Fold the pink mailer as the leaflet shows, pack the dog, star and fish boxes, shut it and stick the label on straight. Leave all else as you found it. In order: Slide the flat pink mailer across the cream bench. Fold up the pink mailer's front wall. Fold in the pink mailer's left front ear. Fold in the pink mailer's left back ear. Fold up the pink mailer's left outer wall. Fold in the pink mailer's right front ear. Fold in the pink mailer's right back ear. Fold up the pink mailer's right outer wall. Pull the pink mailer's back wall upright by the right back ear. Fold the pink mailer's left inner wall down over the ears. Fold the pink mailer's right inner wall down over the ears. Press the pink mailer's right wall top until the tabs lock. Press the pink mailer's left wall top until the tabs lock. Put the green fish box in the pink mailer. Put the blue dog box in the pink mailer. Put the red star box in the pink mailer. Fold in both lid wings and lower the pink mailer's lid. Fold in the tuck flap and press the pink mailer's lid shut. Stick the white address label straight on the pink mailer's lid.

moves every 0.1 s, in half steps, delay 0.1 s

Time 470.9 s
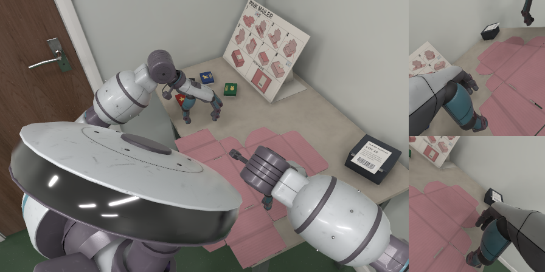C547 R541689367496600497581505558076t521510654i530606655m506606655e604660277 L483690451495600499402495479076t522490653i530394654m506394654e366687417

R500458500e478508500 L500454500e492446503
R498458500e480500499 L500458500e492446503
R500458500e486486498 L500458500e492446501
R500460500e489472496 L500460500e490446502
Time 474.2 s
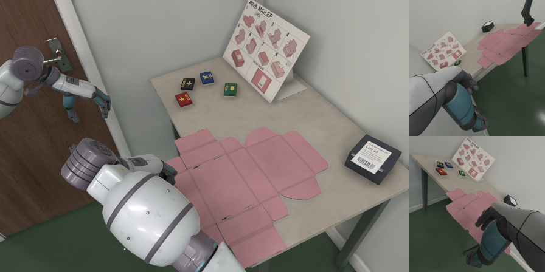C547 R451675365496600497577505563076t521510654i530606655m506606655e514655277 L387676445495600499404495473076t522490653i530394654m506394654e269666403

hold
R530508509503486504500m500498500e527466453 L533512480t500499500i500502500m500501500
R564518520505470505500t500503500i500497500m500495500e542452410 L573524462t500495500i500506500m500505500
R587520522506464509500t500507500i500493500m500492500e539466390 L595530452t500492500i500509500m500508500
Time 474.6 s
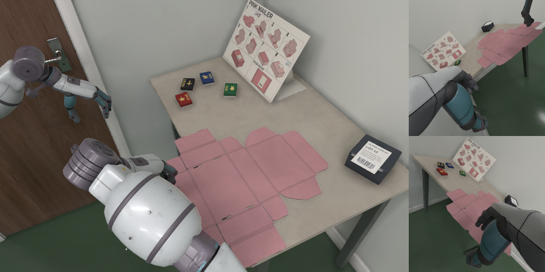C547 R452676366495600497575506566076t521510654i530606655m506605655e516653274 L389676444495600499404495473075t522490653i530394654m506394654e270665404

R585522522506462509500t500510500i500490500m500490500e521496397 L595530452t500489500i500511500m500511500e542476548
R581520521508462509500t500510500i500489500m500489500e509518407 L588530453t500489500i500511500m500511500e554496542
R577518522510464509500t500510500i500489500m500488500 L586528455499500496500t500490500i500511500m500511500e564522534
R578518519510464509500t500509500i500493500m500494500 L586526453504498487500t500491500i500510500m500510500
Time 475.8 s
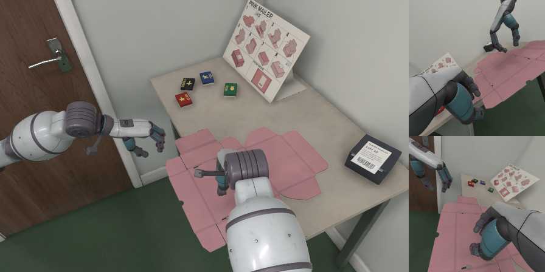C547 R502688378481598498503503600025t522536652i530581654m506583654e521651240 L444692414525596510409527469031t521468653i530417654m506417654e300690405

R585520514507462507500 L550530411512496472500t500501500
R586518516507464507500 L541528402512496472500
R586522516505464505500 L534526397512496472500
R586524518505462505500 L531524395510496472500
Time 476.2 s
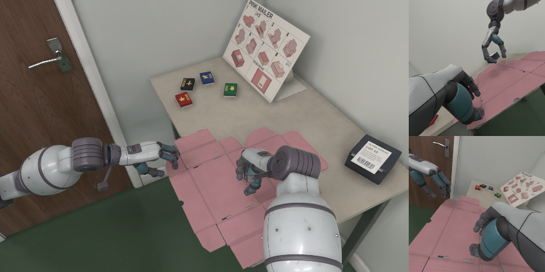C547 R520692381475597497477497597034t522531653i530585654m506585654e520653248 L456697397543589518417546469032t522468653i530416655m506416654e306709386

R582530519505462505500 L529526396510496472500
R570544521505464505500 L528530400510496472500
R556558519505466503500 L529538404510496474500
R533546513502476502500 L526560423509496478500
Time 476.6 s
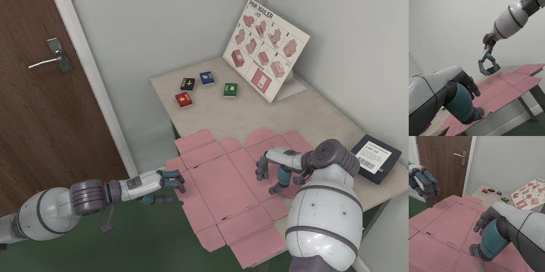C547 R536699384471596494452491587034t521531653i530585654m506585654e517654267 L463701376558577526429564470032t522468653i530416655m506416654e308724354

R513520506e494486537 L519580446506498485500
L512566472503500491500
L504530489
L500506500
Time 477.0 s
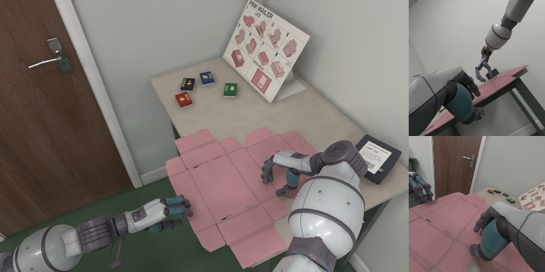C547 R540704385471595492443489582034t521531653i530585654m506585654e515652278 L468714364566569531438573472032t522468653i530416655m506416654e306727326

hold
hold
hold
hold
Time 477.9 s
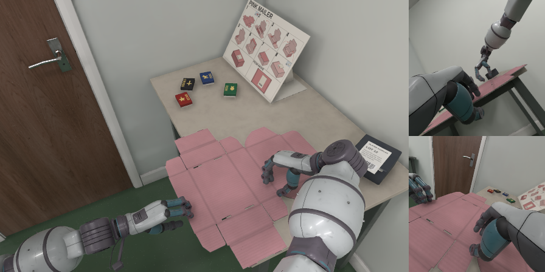C547 R541704385471595492443490582034t521531653i530585654m506585654e515652277 L468714364566568530438573472032t522468653i530416655m506416654e306727326

R500528498 L544498523
R500538498 L549494524
R500536500 L535488516
R500522498 L520466509
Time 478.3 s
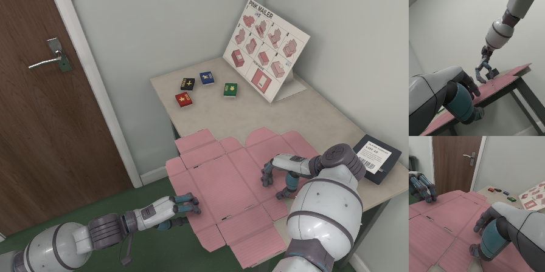C547 R541709385471595492443490582034t521531653i530585654m506585654e514654278 L475714367566568530438573472032t522468653i530416655m506416654e313729330

L513444506
Rt499498501 L518424509e542504548
Rt499498501 L527414514e558502555
L533408517t500499500e573502559
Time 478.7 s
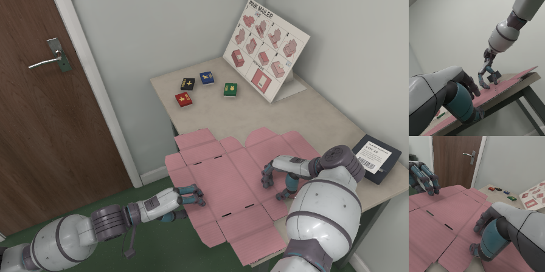C547 R541709385472596492443491582033t522532652i530585654m506585654e514654278 L478703369567568530438573472033t521469653i530416655m506416654e320730337

Rt498497501 L540406520e587500559
L548408522e599496559
Rt498497501 L557408525e606488566
Rt498497502 L566414530t500497500e605472594
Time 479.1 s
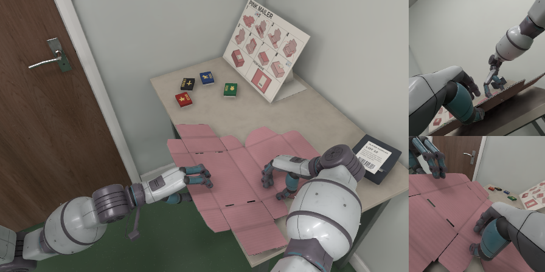C547 R541709385472596491443491582033t522532653i530585654m506585654e514654278 L486684372566568530438573472034t521470654i530416655m506416654e337730348

Rt498496502 L573422535e605464594
L580432542e602460578
L588442540500500498500t500497499e595450586
R498522498 L593452545t500497499e588446579
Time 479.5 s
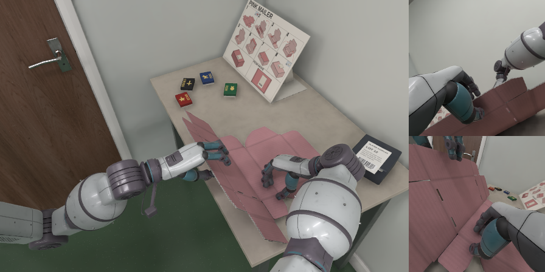C547 R541709385472596491443491582033t522532654i530585654m506585654e514654279 L500667379566569530437573472033t521469654i530416655m506416654e360723366

Rt498495500 L595464549e584452553
L599474548e577448550
L601484546e566442556
L593494545e557450541
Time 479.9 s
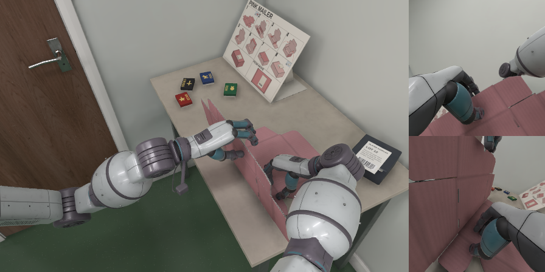C547 R541709385472596491443491582033t522531653i530585654m506585654e514654278 L520659387566568530438573472032t521468653i530416655m506416654e377713379

Rt497495501 L582502539e546458531
Rt497495501 L558510529e528472522
L529508515e510486511
L476504490e480510499
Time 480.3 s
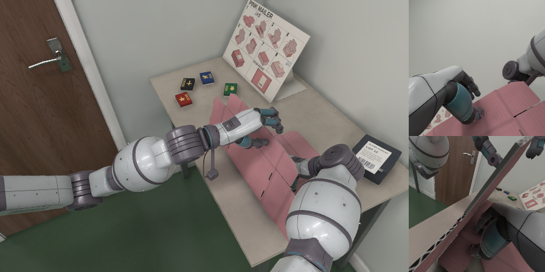C547 R541709385472596491443491582033t522531653i530585654m506585654e514654278 L536658395566568531438573472031t521468653i530416655m506416654e387703387

Rt497494501 L427496465e451526496
L401502456e432536493
L401512456e425536488
L408528457e422538482
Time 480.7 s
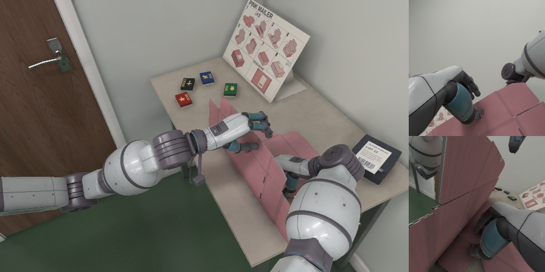C547 R541709385472596491443491582034t522531653i530585654m506585654e514654278 L524658390567568530438574472031t521467653i530416655m506416654e379707386

L414538459e419536479
L418548461t500501500e415536474
L428550467e417532473
Rt497494500 L454538479t500501501e446520481
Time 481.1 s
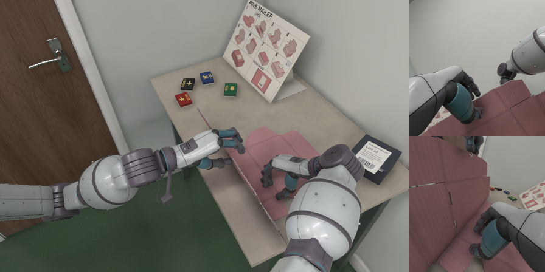C547 R541709385472596491443491582034t522531653i530585654m506585654e514654278 L506664381567568530438574472030t521467653i530416655m506416654e362715382

Le479508493
hold
hold
hold
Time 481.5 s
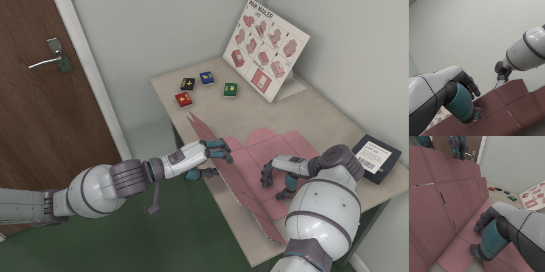C547 R541709385472596491443491582034t522531653i530585654m506585654e514654278 L500669379567568530438574472032t521468654i530416655m506416654e355718380

Rt496494501 Lt501500499
L502504502
L504506501
hold
hold
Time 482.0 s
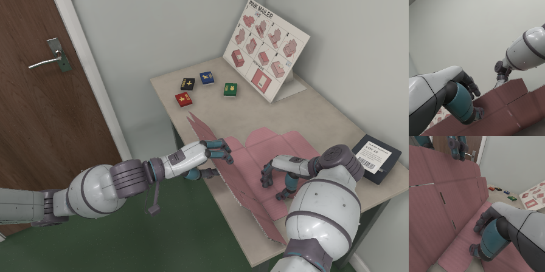C547 R541709385472596491443491582034t522530653i530585654m506585654e514654278 L500669379567568530438573472032t522468653i530416655m506416654e355718380

Rt496495501 L502502502
Rt496495502
R490504502502504498500t496492501i500503500m500503500 L494510499
R473480509504512487500t496491501 L480526491
R454458514505520481500 L469538485
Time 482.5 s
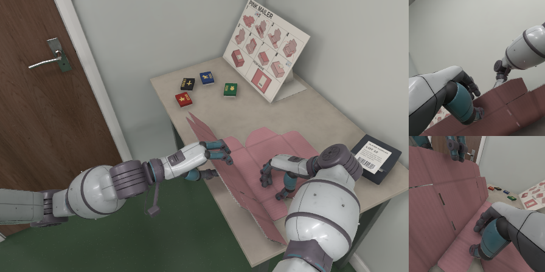C547 R539709386474596492445492583039t519527654i530586654m506586654e514654277 L499671379567568530438573472032t522468653i530416655m506416654e354718380

R434444517508524476500t501500500e524492415 L460540478
R424452517508526474500t503504499 L454544479
R437474508505526483500t503505499 L452560480e426514470
R457494499503524491500 L454572479e417514463
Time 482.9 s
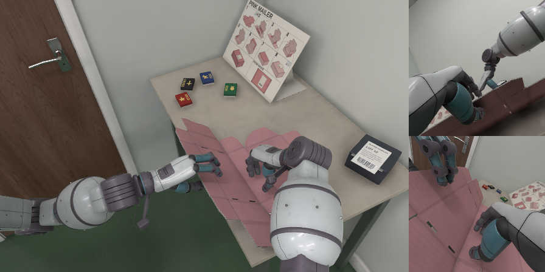C547 R527700390491600499459498591042t520525654i530588654m506588654e519653261 L490679375567568530438574472032t522468653i530416655m506416654e343721374

R472504492501524496500t501502500 L456584479e414512456
R472504492501524496500 L458588479
R472504492501524494500 L462592480
R471502495501524494500 L469592485
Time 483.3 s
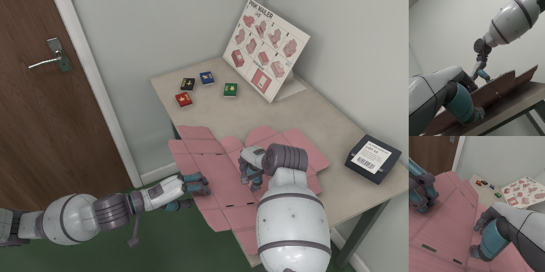C547 R521700389495600500476498597039t521528653i530588654m506588654e520653253 L481696370567568530438573472032t522468653i530416655m506416654e325724366

R475502494501524494500 L478590491e445504450
R473512496499522494500 L488582498
R472536503500522498500 L492550513
R471556509502518500500 L494520527
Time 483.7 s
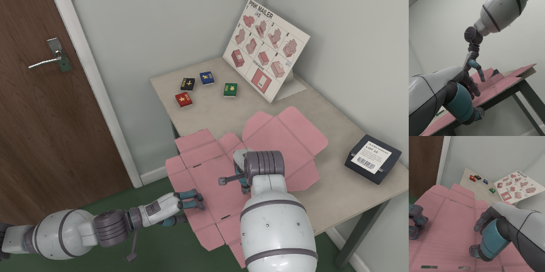C547 R516701388500600501492499600039t521528653i530588654m506588654e520654248 L477714369567568530438573472032t522468653i530416655m506416654e313725355

R481556507502510500500 L494502536
R492540503 L495500531
R500520502 L497500519
hold
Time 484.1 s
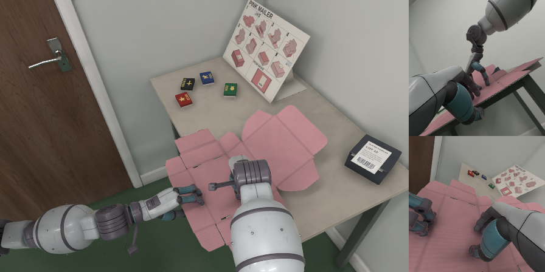C547 R513710389500600502499498600039t521528653i530588654m506588654e518659248 L476715375567568530438574472032t522468653i530416655m506416654e311724357

hold
L500498502
R500522498 L498480502
R500530498 L497460505500502500500
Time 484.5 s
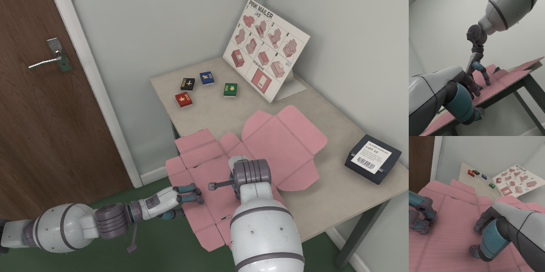C547 R513710389500600501499499600039t521528653i530588654m506588654e518659249 L476714376567568531438573472032t522468653i530416655m506416654e311723358

R500532498 L501444506t499500500e514486550
R500532500 L510438509t499500500i500501500m500502500e527488552
Rt501499501 L522438513500500500500t500495500i500502500m500501500e540492546
L535442516502500498500t501483497i500508498m500504499e549496537
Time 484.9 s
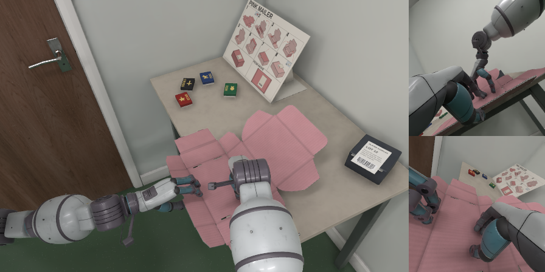C547 R513710389500600500499500600039t521528653i530588654m506588654e518659249 L476703376567568530438574472038t522475654i530416655m506416654e313722366

Rt502499501 L546454523501500496500t502469493i499515496m500507498e556498531
L555470527501500496500t503465490i499516495m500508497
Rt502499501 L559492529501500496500
L559514529t501490496i500502499m500501499
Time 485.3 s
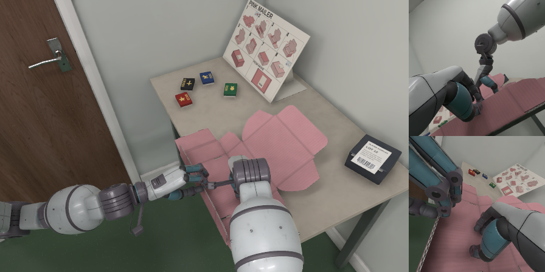C547 R513710389500600500499500600039t520529653i530588654m506588654e518659249 L485694381569565531440576473002t523450649i529432650m506424652e324721372

L553534526502500498500t500495499i500502500m500503500
L544538521t500495499i500504500m500504500
Rt503499501 L529532515t501493499i500506499m500505500
Rt503498501 L511516508498500502500i500507498
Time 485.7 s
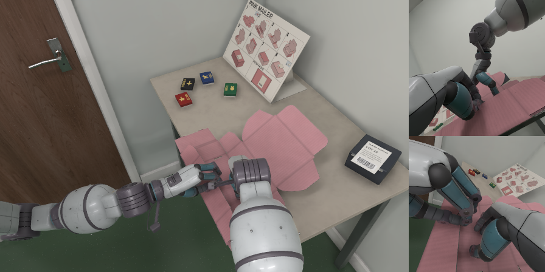C547 R513710389500600500499500600039t521529653i530588654m506588654e518659249 L495699385570564532442577474000t523445647i529431652m506427652e332723371

L489494498492500515500t500502501i500502499m500499500e503480544
L472474490486498529500t499516504i501492502m500492502e510464573
L457478483484500535500t498525506i501486503m500487503e510462573
L449498484484500535500t498526506i501486503e504468558
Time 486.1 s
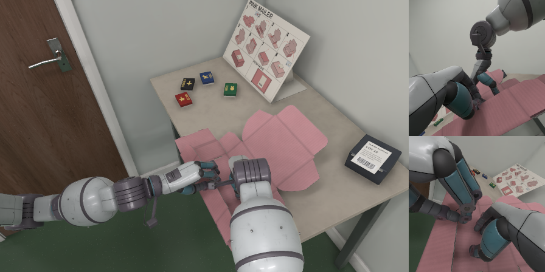C547 R513710389500600500499500600039t521529653i530588654m506588654e518659249 L491696383562574528433568469003t523449649i530427653m506425653e334719378

L445514513485502533500t499520503i500492501
L448522551488504528500t500512501
L453524581488504526500t500503500
L458522592488504526500t500496500
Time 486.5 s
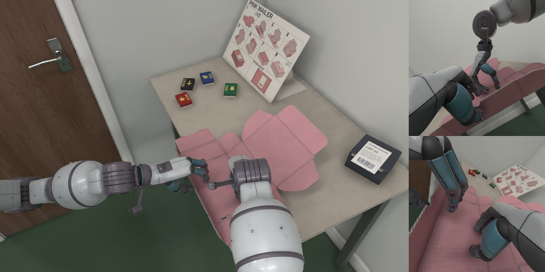C547 R513710389500600500499500600039t521529653i530588654m506588654e518659249 L479700388545587520420549466038t521474653i530416655m506416655e331712390

Rt503497501 L467518595490504526500t500494500e470430578
L471518596490504524500e475430571
Rt503497501 L471518596490504524500
Rt503497501 L471518596488502524500
